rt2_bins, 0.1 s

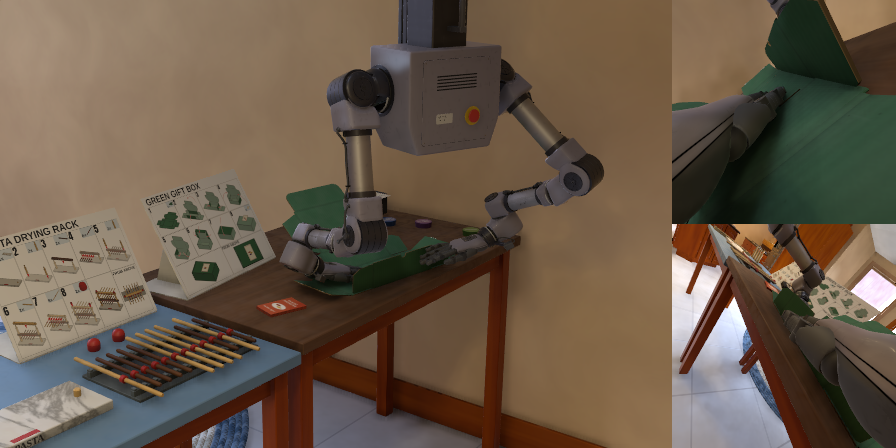R 114 -174 801, 12 32 -94, 30 89 34, 29, tips 56 104 74, 30 144 97, 5 151 106, -20 145 98, -45 126 77. L 240 114 754, 4 -32 -95, -8 94 -32, 31, tips 56 -104 75, 30 -145 95, 5 -155 99, -20 -146 97, -44 -122 85. Base. Camera -1866 1445 1707, 82 -50 -28, -53 -85 0

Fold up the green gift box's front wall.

0 122 127 124 128 128 128 180 128 128 128 128 128 128 128 128 128 128 128 127 128 128 129 128 128 128 128 128 128 213 128 128 128 128 128 128 128 128 128 128 128 128 128 127 127 128 128 128
